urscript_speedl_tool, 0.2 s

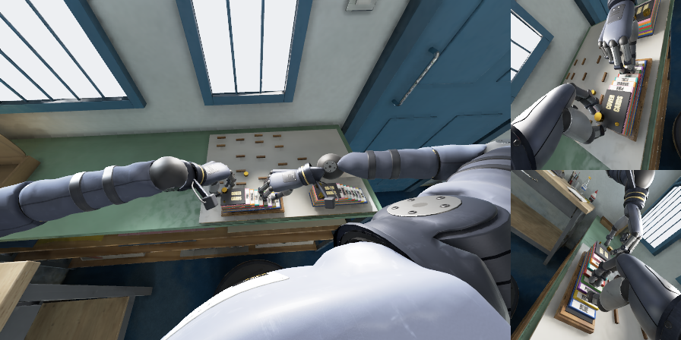R 48 534 260, -34 94 -1, -94 -34 -6, 15, tips 15 32 124, 23 61 126, 6 62 125, -10 40 66, -21 39 59. L -103 492 269, -1 100 0, -65 0 -76, 24, tips 15 -27 124, 24 -67 125, 6 -66 125, -10 -41 65, -22 -39 59. Base. Head -23 55. Camera 597, 0 82 58, 100 0 0

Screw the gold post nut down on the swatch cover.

speedl(in_tool([0.000, 0.000, 0.000, 0.00, 0.00, 0.00]), a=5) # right
rq_move(202) # right
set_thumb([0.000, 0.000, 0.000]) # right
set_index([0.000, 0.000, 0.000]) # right
set_middle([0.000, 0.000, 0.000]) # right
set_ring([0.000, 0.000, 0.000]) # right
set_little([0.000, 0.000, 0.000]) # right
speedl(in_tool([-0.003, -0.003, -0.003, 0.00, 0.01, -1.89]), a=5) # left
rq_move(189) # left
set_thumb([0.000, 0.000, 0.000]) # left
set_index([0.000, 0.000, 0.000]) # left
set_middle([0.000, 0.000, 0.000]) # left
set_ring([0.000, 0.000, 0.005]) # left
set_little([0.000, 0.000, 0.000]) # left
set_base([0.000, 0.000, 0.00])
set_head([0.00, 0.00])
